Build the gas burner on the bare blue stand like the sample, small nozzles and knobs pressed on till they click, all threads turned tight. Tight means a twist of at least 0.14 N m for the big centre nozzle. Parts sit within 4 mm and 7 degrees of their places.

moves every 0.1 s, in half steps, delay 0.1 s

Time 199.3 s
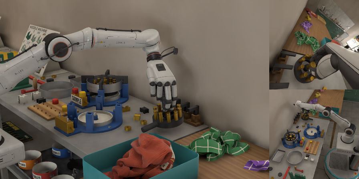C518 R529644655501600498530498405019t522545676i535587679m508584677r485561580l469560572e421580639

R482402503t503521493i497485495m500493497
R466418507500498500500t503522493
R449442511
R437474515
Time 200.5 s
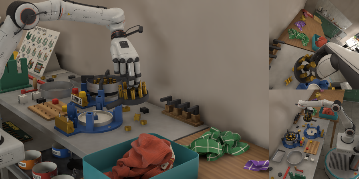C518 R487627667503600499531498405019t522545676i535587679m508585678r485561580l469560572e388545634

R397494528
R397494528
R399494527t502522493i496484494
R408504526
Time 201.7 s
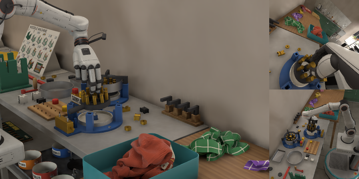C518 R451636677502600499532498405019t522545676i535587678m509585678r485561580l469560572e373538631

hold
Rt503521494i497485495
Rt503523492m500492496
R500490497i496484494
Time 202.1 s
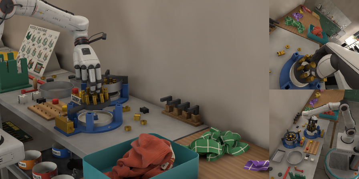C518 R451636677502600499532498405019t522545677i534587678m508585677r485561580l469560572e373538631

R501490494
Rt503524492m500491496
Rt503526491i497482493m500490495
Rt503527490
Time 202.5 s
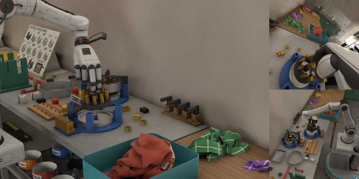C518 R451636677502600499532498405019t522545676i533587678m508585677r485561580l469560572e373538631

hold
Rt503529490i497481493m500489495
Rt503530490
R499494498498500501500t503531489i496480493m500488495
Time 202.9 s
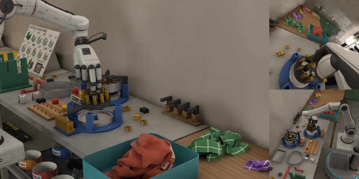C518 R451636677502600499532498405019t522545676i535586678m509585677r485561580l469560572e373538631

R497498500495500503500t503529490i496481493m500489495
R497506502491498509500t503527491i496482494
R497516502488498511500t503525492i496483494m500490496
R497526502490500510500t503524492m499491496
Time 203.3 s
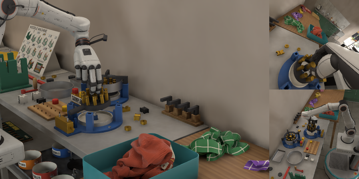C518 R451638677497600494533495406019t522545676i535586678m509585678r485561580l469560572e376541635

R498530501t503522493i496484494m499492496
R499528498498500501500t502521493
R498522497i497485494
R499514498502500499500t502523493i497484495
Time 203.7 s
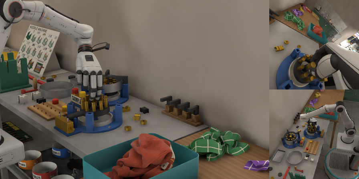C518 R450646677494599490533492406019t522545676i533587678m508585677r485561580l469560572e379543639

R499506498505500494500t503526491i497483494m500491495
R498500497509500491500t503529490i497481493m500489495
R497496495510500490500t503528490i497482493m500490495
R498498497507500493500t503529490i497481493
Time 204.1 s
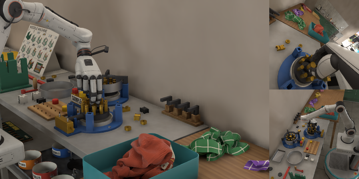C518 R450649677499600494533495406019t522545676i534586678m508584677r485561580l469560572e377541636

R497498500505500497500t503530489
Rt504532488i496480493m500489496
R499496498t504533488
hold
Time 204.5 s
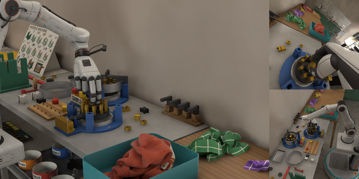C518 R450649677501600497533497406019t522545676i533586678m508584676r485561580l469560572e376541636

R499504498500506500500t502520494i498487496m500493498
R499504498500520500500t500504499i500498499m500499499l501500500
R499504498502542499500t500499500i500501500m500501500l500500501
R500504497502572499500l500500501
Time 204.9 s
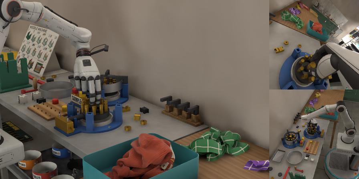C518 R450649677501600496517496402022t521543677i534588678m508585676r485561580l469560573e379543638

R500504497501592502500l501500500
R502504499502598503500l501500500
R500502497502600503500t501502500
R500500497501600502500m500498499
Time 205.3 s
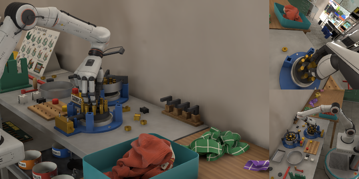C518 R450649678499600497457497410023t521542677i534588679m508586677r485561580l469560573e389550643

R500500497501598502500t501503499i500498499
R502500496502600503500
R501498494504590502500
R501498494503566500500m501502501r500498507l501497506
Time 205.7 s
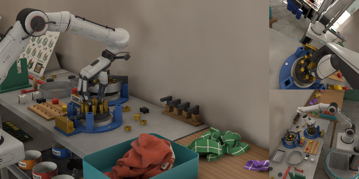C518 R451650677497600498405497469023t521543676i534588678m508586677r485561580l468560573e401555638

R499498496503540500500m500500501r501497505l501496504
R499498498t500501500i500500501m500499500r500500499l500501499
Rt500499500i500501500m499499499r499503496
Rt500498500i500502500m500500499r499502496l500503497
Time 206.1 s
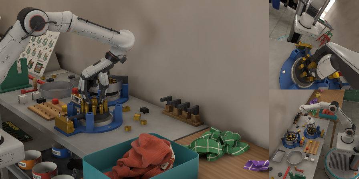C518 R451649677497600499401497486024t521542676i534588679m509587678r486559582l468558575e402554635

Rt500497500i500503499m500502499
Rt500497500i500503500m500503500r500500499
R499498498500502500500i500503500
Ri500503500m500503500r500500504l501497503
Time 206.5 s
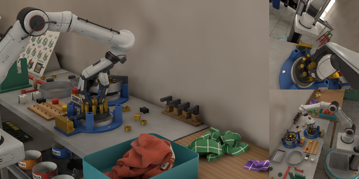C518 R451649677497600499401497487030t521539676i534591678m508590677r485561580l468560573e402554635

R499498498500494500500m500503501r500499506l500499505
R499496498500480500500m501503501r501495507l501497507
R497494500500458500500r501497506l501500504
R497496500500430500500r501498505l501500502
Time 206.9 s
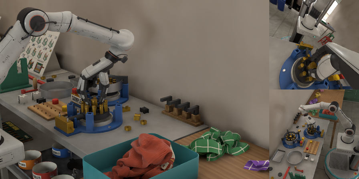C518 R451649677497600499404497471033t521539676i534594678m509593678r486556588l469557580e401555637

R496498501499412498500m500501500r500500503l501500502
R496498501499406498500r500500503l500500502
R497498500497404500500l500500502
R497498500496402498500r500501502l500499502
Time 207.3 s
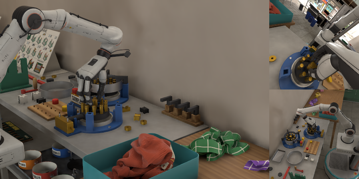C518 R450649677498600498444497417034t521539676i534594678m509594678r486556592l469557582e394553642

R497498500498402497500
R496496498498404497500l501499501
R498496497499404498500l501499501
R499496498499402498500
